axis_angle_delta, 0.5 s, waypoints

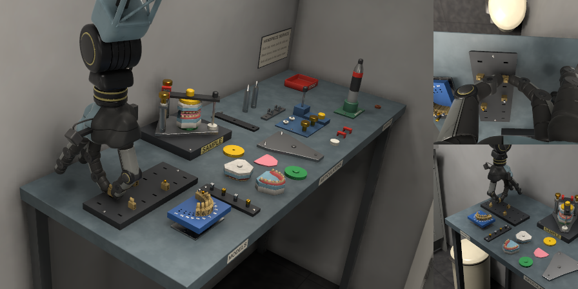R 631 435 41, 0 -1 -100, 96 28 0, 9, tips 0 -18 175, 30 113 166, 0 15 177, -30 113 167. Camera -159 841 589, 68 -57 -45, -60 -79 9

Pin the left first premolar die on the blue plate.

position: -2.2 -1.2 5.6; rotation: 0.00 -0.01 -1.00 15.5; gripper: 0.0; thumb: 0.0 1.1 -0.4; index: 0.0 -1.3 0.8; middle: 0.0 -1.7 -0.7; ring: 0.0 -1.5 0.9
